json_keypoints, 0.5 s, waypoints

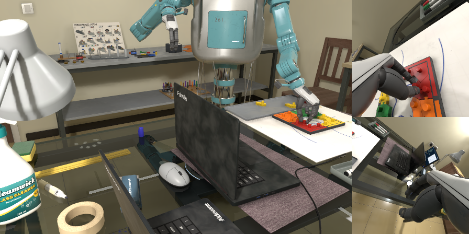R 439 -230 290, 0 0 -100, 97 26 0, 31, tips 15 24 124, 24 70 125, 6 70 125. L 568 333 27, -3 -1 -100, -48 -88 2, 2, tips 15 -34 125, 16 -58 126, 6 -44 71. Base. Camera 1711 6 469, -91 -16 -37, -17 99 -1
{"right": {"points": [438.9, -229.5, 409.7, 413.9, -236.2, 289.7, 463.7, -223.0, 289.7], "thumb": [15.2, 23.8, 124.0], "index": [23.6, 70.3, 124.9], "middle": [6.1, 70.3, 125.0]}, "left": {"points": [571.7, 333.7, 147.3, 562.9, 323.5, 27.5, 573.2, 342.4, 27.1], "thumb": [15.4, -34.2, 124.7], "index": [15.8, -57.7, 125.8], "middle": [6.2, -43.8, 70.8]}, "base": [0.0, 0.0, 0.000]}

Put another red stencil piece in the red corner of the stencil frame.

{"right": {"points": [438.8, -229.6, 409.7, 413.7, -236.2, 289.7, 463.8, -222.9, 289.7], "thumb": [15.3, 23.6, 123.9], "index": [23.6, 70.4, 124.9], "middle": [6.1, 70.3, 124.9]}, "left": {"points": [571.6, 333.1, 152.3, 562.3, 321.8, 32.6, 573.9, 343.1, 32.2], "thumb": [15.3, -32.8, 124.6], "index": [15.8, -59.8, 125.9], "middle": [6.1, -43.5, 71.3]}, "base": [-0.1, -0.1, 0.000]}
